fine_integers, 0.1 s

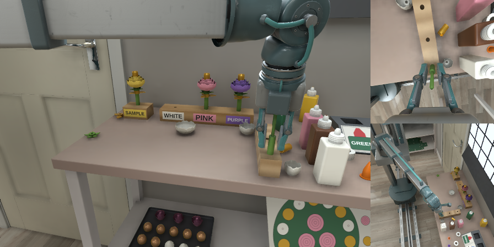R 802 404 871, 3 26 -96, 99 -12 0, 22. Base. Camera 737 -37 1077, -22 90 -38, 97 23 -1
80207,40447,87061,-22055,-19578,-2930,2187,0,0,0

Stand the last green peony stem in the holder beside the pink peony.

80207,40448,86861,-22062,-19583,-2938,2187,-8,0,0
